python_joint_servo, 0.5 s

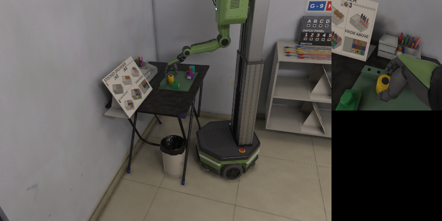R joints -11 3 94 -41 36, 440 -167 780, 16 30 -94, 89 -46 0, 65, tips 15 7 124, 24 87 125, 7 86 125, -10 41 66. Torso joints 818. Base. Camera 497 1716 1628, 0 -85 -53, -100 4 -6
arm.servo_j([-0.198, 0.058, 1.642, -0.722, 0.632])
arm.gripper.move(0.065)
arm.move_thumb(0.015, 0.007, 0.124)
arm.move_index(0.024, 0.087, 0.125)
arm.move_middle(0.007, 0.086, 0.125)
arm.move_ring(-0.010, 0.041, 0.066)
torso.move(0.818)
base.move(0.000, 0.000, 0.000)

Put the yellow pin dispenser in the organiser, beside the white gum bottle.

arm.servo_j([-0.187, 0.055, 1.583, -0.672, 0.630])
arm.move_middle(0.007, 0.087, 0.125)
arm.move_ring(-0.010, 0.041, 0.065)
